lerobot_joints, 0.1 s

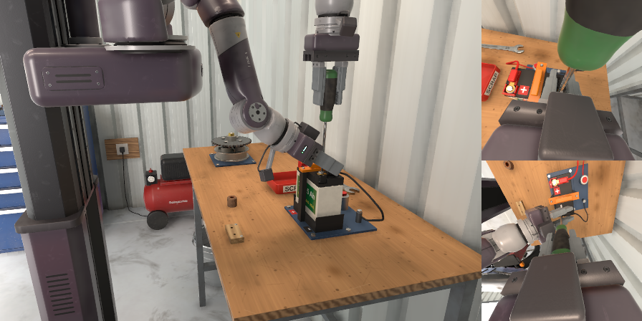R joints -14 9 44 94 0 33 -75, 400 -104 302, 0 0 -100, 100 -1 0, 30. L joints -59 39 83 39 -107 49 157, 423 -104 155, 84 0 -54, 0 -100 -1, 21. Torso joints 885. Base. Camera 63 -733 395, 23 92 -31, 97 -24 -1
{"right_j1.pos": -14.1, "right_j2.pos": 9.0, "right_j3.pos": 43.6, "right_j4.pos": 94.3, "right_j5.pos": 0.3, "right_j6.pos": 33.0, "right_j7.pos": -75.5, "right_grip.pos": 32, "left_j1.pos": -59.4, "left_j2.pos": 38.7, "left_j3.pos": 82.5, "left_j4.pos": 39.0, "left_j5.pos": -106.8, "left_j6.pos": 49.3, "left_j7.pos": 156.8, "left_grip.pos": 23, "t1.pos": 884.6, "forward.pos": 0.0, "left.pos": 0.0, "turn_left.pos": 0.0}

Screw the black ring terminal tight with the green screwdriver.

{"right_j1.pos": -14.1, "right_j2.pos": 8.4, "right_j3.pos": 44.0, "right_j4.pos": 95.0, "right_j5.pos": 0.3, "right_j6.pos": 32.5, "right_j7.pos": -75.4, "right_grip.pos": 0, "left_j1.pos": -59.4, "left_j2.pos": 38.7, "left_j3.pos": 82.5, "left_j4.pos": 39.0, "left_j5.pos": -106.7, "left_j6.pos": 49.3, "left_j7.pos": 156.8, "left_grip.pos": 22, "t1.pos": 884.5, "forward.pos": -0.1, "left.pos": 0.2, "turn_left.pos": 0.0}
